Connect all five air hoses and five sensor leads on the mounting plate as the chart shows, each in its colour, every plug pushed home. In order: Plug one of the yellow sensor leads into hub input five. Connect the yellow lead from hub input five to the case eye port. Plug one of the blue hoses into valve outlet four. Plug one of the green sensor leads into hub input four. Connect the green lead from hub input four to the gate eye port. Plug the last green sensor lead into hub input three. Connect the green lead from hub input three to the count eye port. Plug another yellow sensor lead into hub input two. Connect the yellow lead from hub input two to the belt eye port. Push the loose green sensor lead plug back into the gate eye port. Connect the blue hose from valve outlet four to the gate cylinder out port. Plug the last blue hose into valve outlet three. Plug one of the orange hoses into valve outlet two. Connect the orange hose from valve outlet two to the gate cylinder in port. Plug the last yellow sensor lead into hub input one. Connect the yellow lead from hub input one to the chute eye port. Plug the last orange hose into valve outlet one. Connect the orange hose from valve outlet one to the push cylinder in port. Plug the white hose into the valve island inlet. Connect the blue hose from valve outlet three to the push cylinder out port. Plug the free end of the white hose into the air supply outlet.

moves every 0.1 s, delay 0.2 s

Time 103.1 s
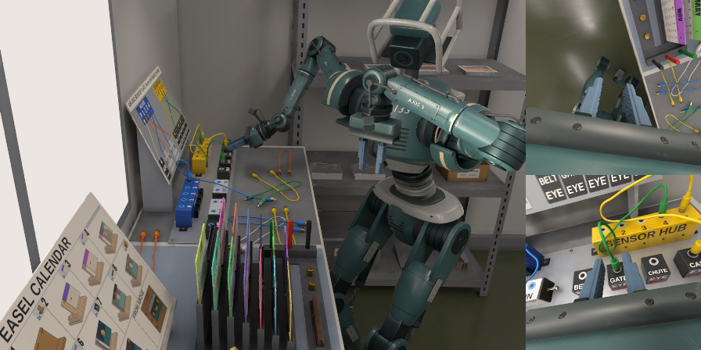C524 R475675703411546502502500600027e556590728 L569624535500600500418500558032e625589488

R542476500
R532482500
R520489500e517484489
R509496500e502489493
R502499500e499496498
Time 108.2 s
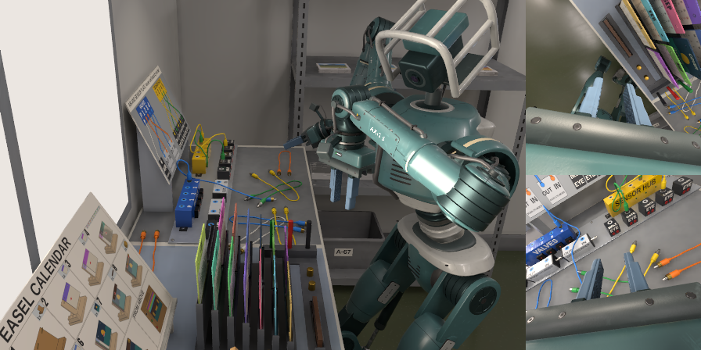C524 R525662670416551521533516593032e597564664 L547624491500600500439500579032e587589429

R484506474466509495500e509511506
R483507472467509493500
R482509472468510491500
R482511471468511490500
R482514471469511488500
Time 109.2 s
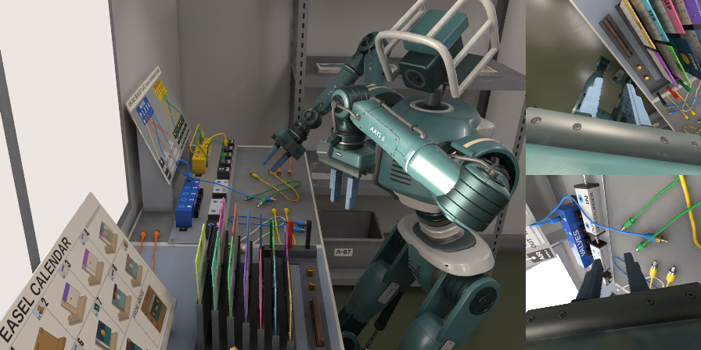C524 R508673643436572474573568508032e591578674 L547624491500600500439500579032e587589429

R494514486475513479500
R497513490476514478500
R500512494478513478500e485514504
R502512497482511480500e486513503
R502513498489507486500e490512503
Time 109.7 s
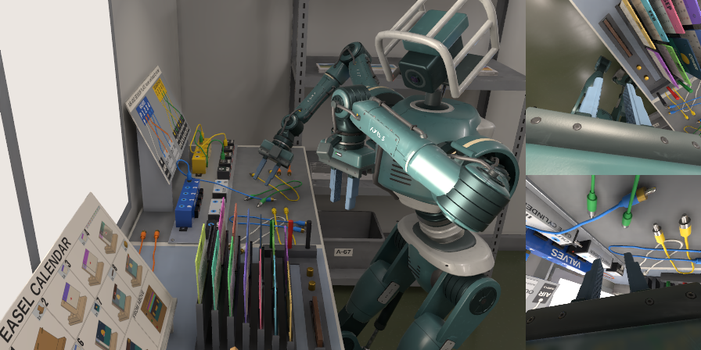C524 R504681633455574451588528462032e578586678 L547624491500600500439500579032e587589429

R501514499494504493500e491511502
R500509500498501497500e494507501
R500503500500500499500
R500500500
hold
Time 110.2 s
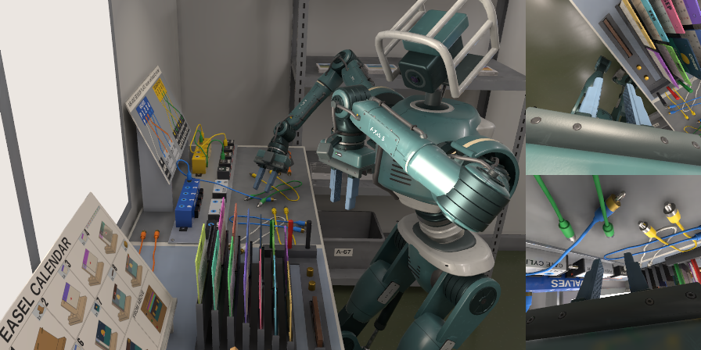C524 R504687632465573441586500448032e573593679 L547624491500600500439500579032e587589429

R500500500501500500497
R501502500503501499500
R502505501505501497500
R503511501509502494500
R504516501512503492500
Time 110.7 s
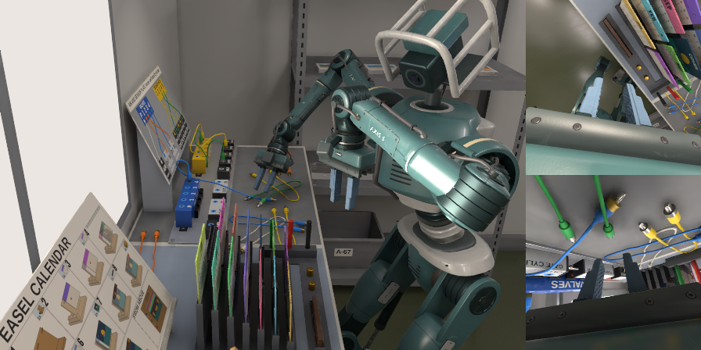C524 R504688632465574443585500448029e572592679 L547624491500600500439500579032e587589429

R503520500510502494500
R501521500506501496500
R500517501503501498500
R500511501501500499478
R499505501501500500500
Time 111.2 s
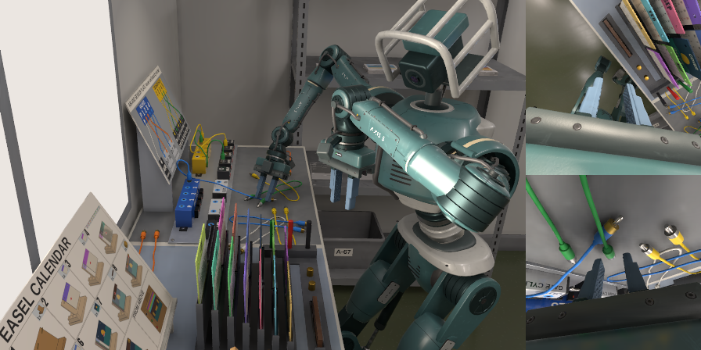C524 R506696633472586457584500445029e561589675 L547624491500600500439500579032e587589429

hold
hold
hold
R500500500500500500508
hold
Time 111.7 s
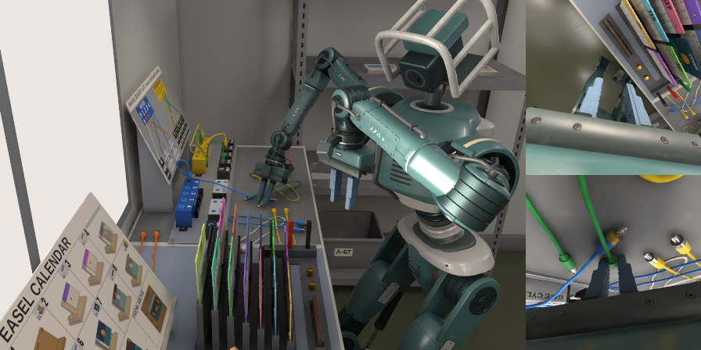C524 R506699633472587458583500445014e559590675 L547624491500600500439500579032e587589429

hold
hold
hold
R500498500
R500496500500500500485
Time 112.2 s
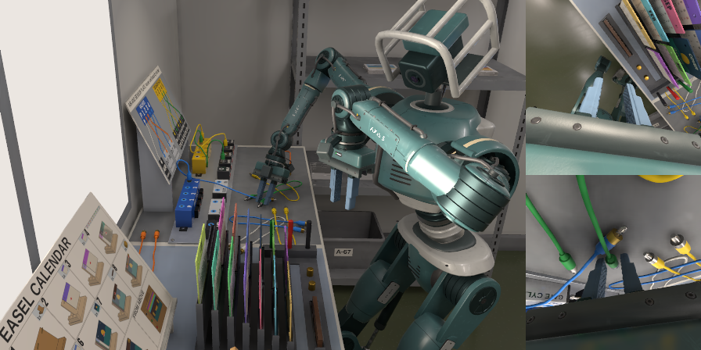C524 R506699633472587458583500445022e559590675 L547624491500600500439500579032e587589429

hold
hold
hold
hold
hold
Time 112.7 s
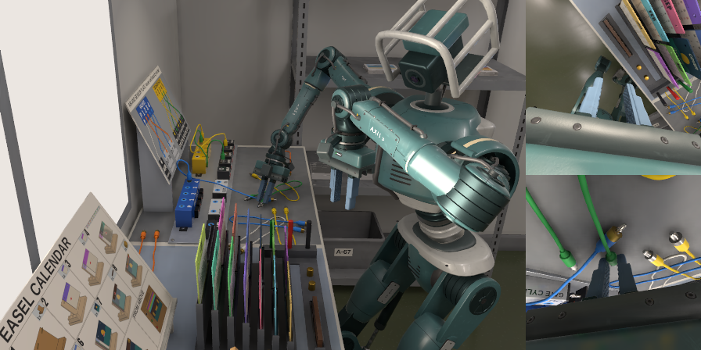C524 R506698633472587458583500445013e559589675 L547624491500600500439500579032e587589429

hold
hold
R500499500
hold
hold
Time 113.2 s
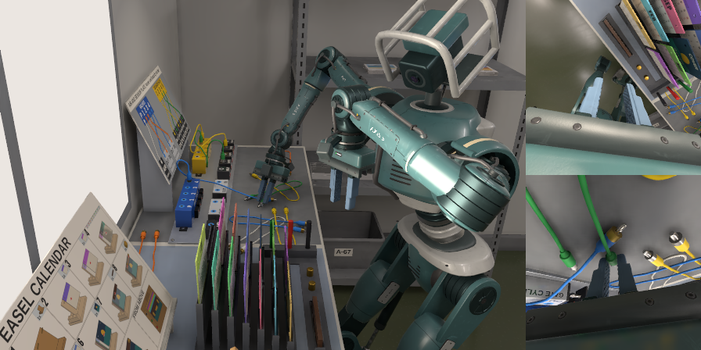C524 R506698633472587458583500445013e559589675 L547624491500600500439500579032e587589429

hold
hold
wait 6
R500492500
R500481500
R501467500
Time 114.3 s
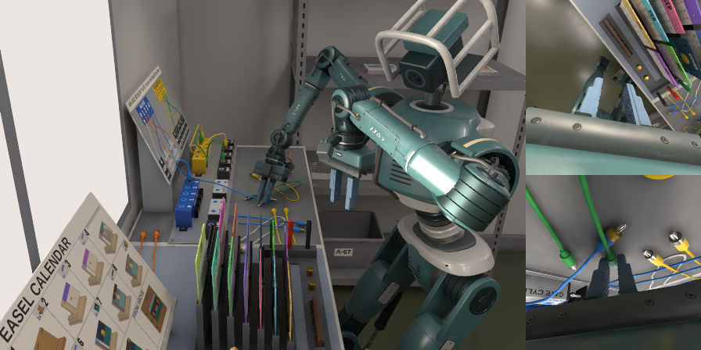C524 R506698633472587458583500445013e560589675 L547624491500600500439500579032e587589429

R501456500500498501500
R501452501503491506500
R501454502506483511500
R504458506508478515500
R507460511509475517500
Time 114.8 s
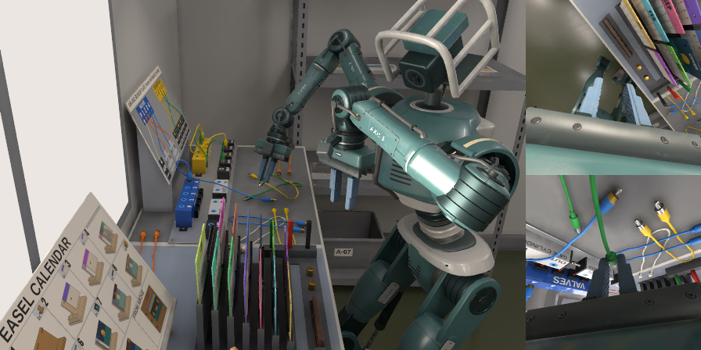C524 R506677634470586459588507453013e568575671 L547624491500600500439500579032e587589429

R510461515510475517500e549499500
R512461518511476517500e551504499
R513461519511476516500
R514461520512476516500
R514461521512477516500
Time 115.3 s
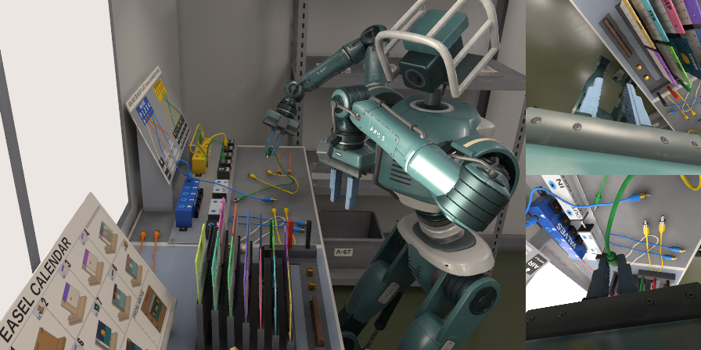C524 R511655641462583459591541500013e593571670 L547624491500600500439500579032e587589429

R514461520512477516500
R514461520513476517500e535528499
R514462520514477517500e530542505
R514462520515477516500e522550509
R513462519515477516500e509553512
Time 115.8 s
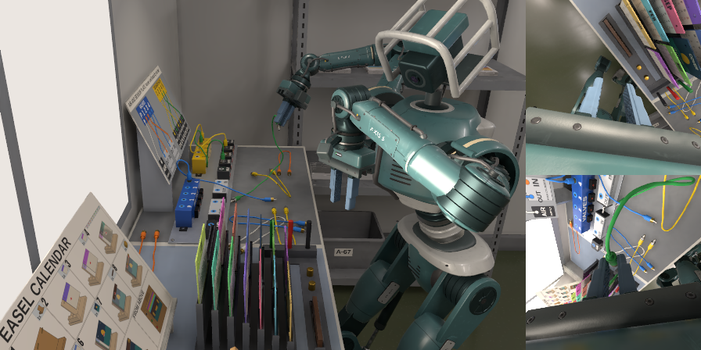C524 R518634652454579460563561548013e616580667 L547624491500600500439500579032e587589429

R512462519515477516500e497553514
R512463518516478516500e487548514
R511464516517478516500e483535512
R509464513517477517500e483520510
R506465509518477517500
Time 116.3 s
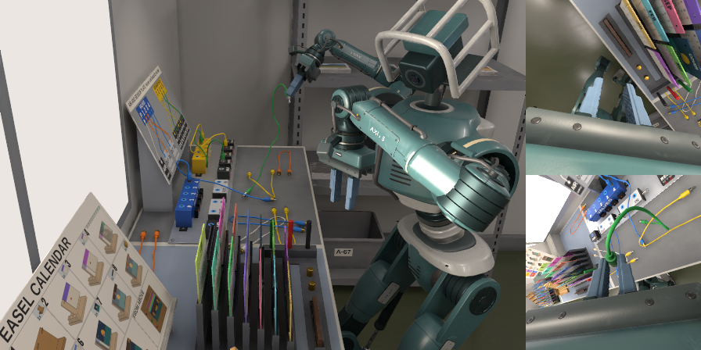C524 R525613662447575462516554583013e620607673 L547624491500600500439500579032e587589429

R503466507520477517500e487499506 Le500501500
R501466504520477517500e487495505
R500464501519478517500e482494506
R499461500516483514500e479490507
R499460499511489509500e486476503
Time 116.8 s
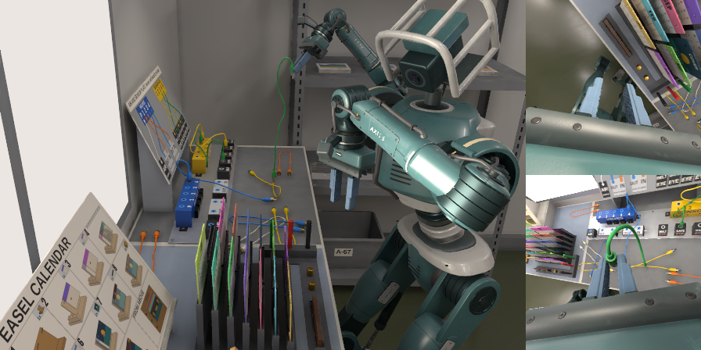C524 R528594666439570463464518592013e612611677 L547624491500600500439500579032e587589429

R499467499505494505500e496474499
R500476499e496483499
R499488500500500501500
R499497500
hold
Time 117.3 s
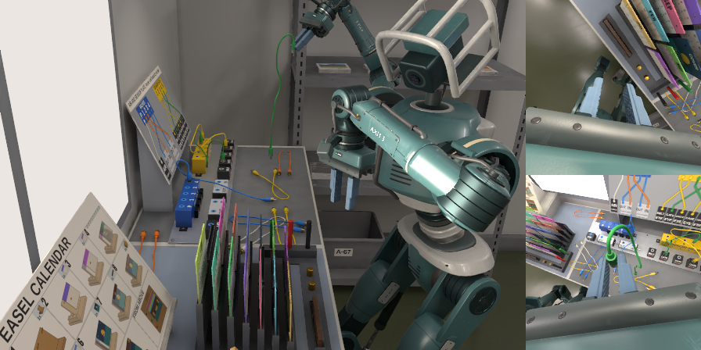C524 R528577666436568463450500587014e605602679 L547624491500600500439500579032e587589429

hold
hold
hold
hold
hold
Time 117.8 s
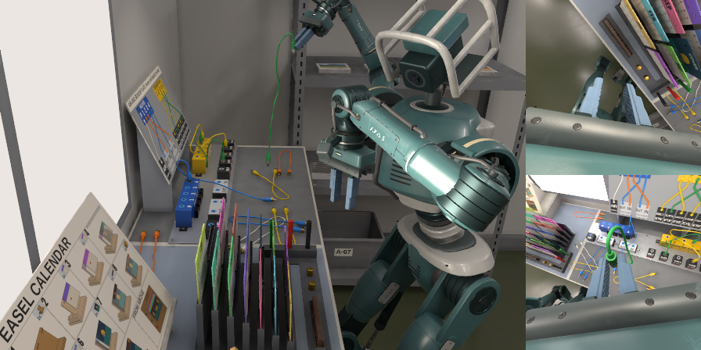C524 R527577666436568464450500587014e605601679 L547624491500600500439500579032e587589429

hold
hold
hold
hold
hold
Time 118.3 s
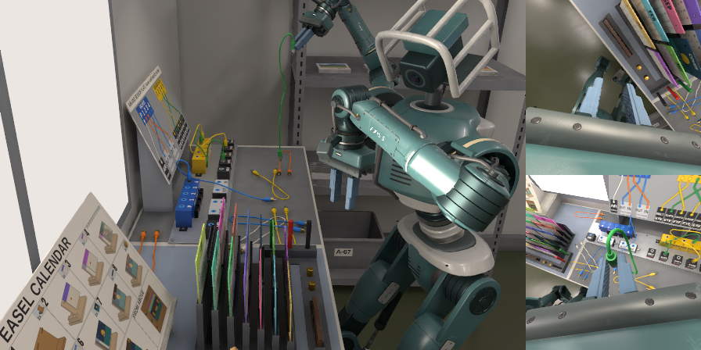C524 R527577666436568464450500587014e605601679 L547624491500600500439500579032e587589429

hold
hold
hold
hold
hold
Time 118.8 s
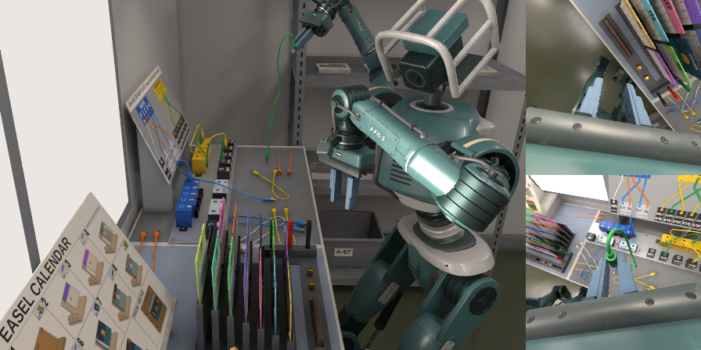C524 R527577666436568464450500587014e605601679 L547624491500600500439500579032e587589429

hold
hold
hold
hold
hold
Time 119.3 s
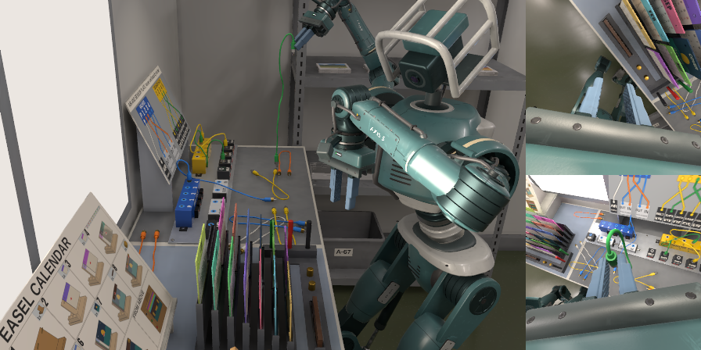C524 R527577666436568464450500587014e605601679 L547624491500600500439500579032e587589429

hold
hold
hold
hold
hold
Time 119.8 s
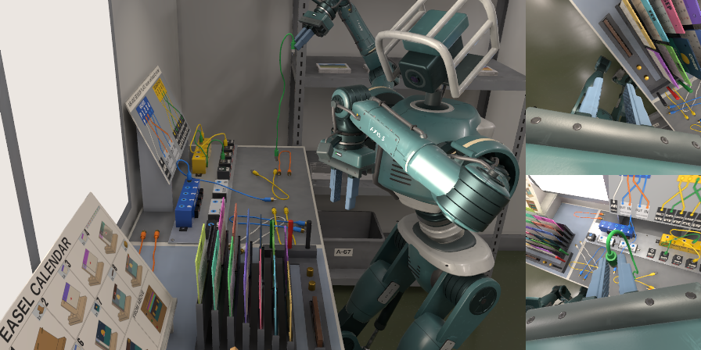C524 R527577666436568464450500587014e605601679 L547624491500600500439500579032e587589429

hold
hold
hold
hold
hold
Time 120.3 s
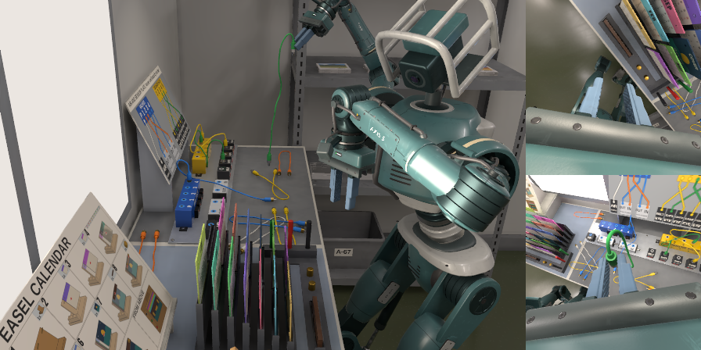C524 R527577666436568464450500587014e605601679 L547624491500600500439500579032e587589429

hold
hold
hold
hold
hold
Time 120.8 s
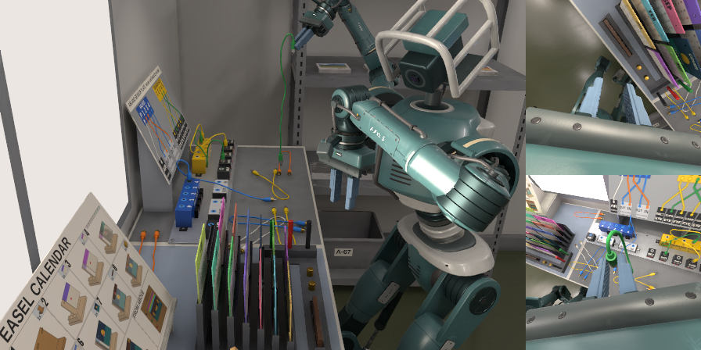C524 R527577666436568464450500587014e605601679 L547624491500600500439500579032e587589429

hold
hold
hold
hold
hold
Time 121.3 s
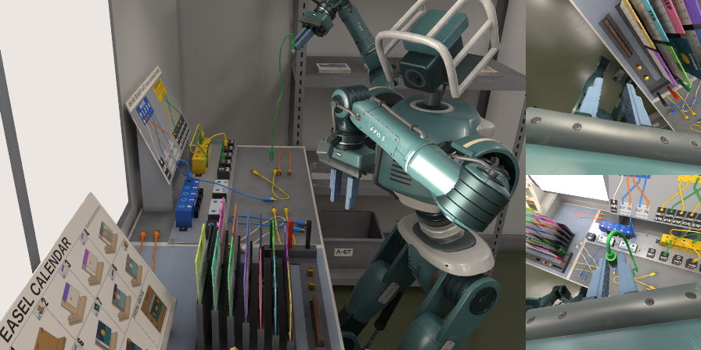C524 R527577666436568464450500587014e605601679 L547624491500600500439500579032e587589429

hold
hold
hold
hold
hold
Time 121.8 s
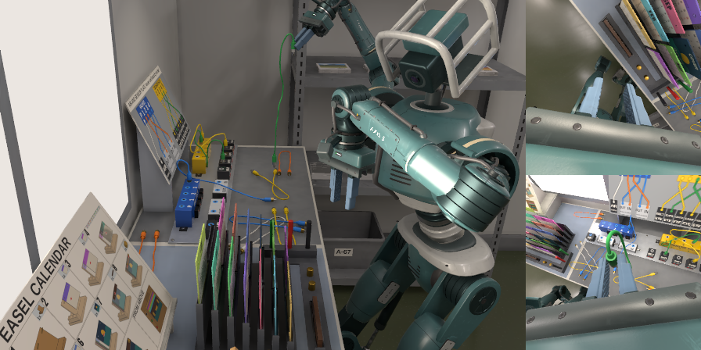C524 R527577666436568464450500587014e605601679 L547624491500600500439500579032e587589429

hold
hold
hold
hold
hold
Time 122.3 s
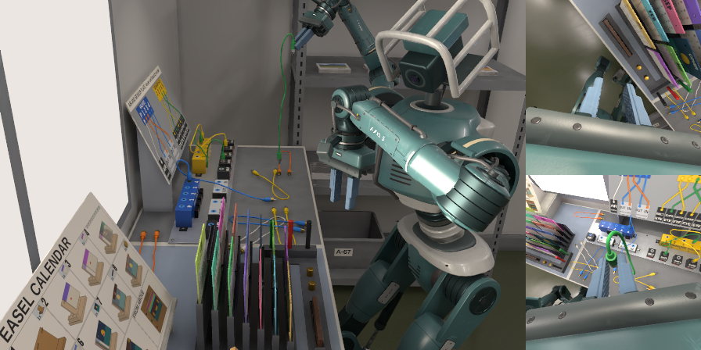C524 R527577666436568464450500587014e605601679 L547624491500600500439500579032e587589429

hold
hold
hold
hold
hold
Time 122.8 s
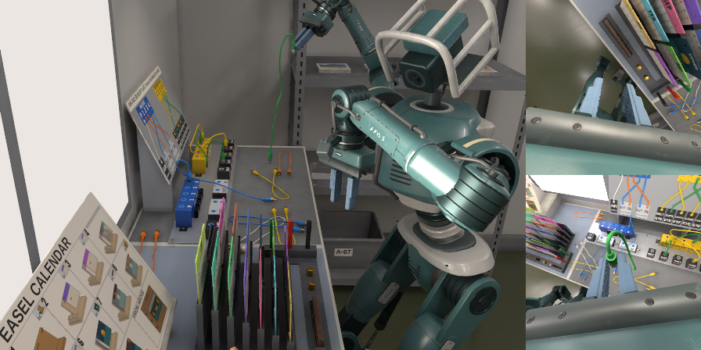C524 R527577666436568464450500587014e605601679 L547624491500600500439500579032e587589429

hold
hold
hold
hold
hold
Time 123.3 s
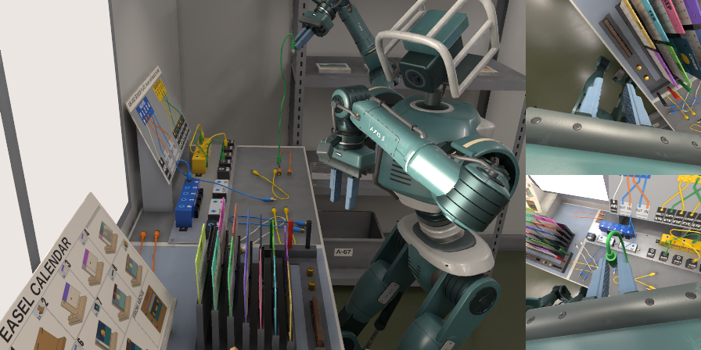C524 R527577666436568464450500587014e605601679 L547624491500600500439500579032e587589429

hold
hold
hold
hold
hold
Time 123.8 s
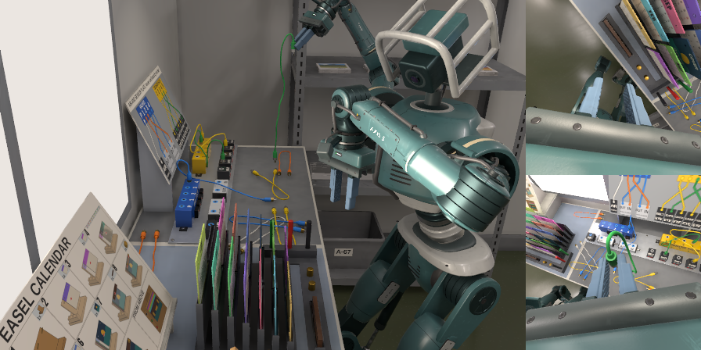C524 R527577666436568464450500587014e605601679 L547624491500600500439500579032e587589429

hold
hold
hold
hold
hold
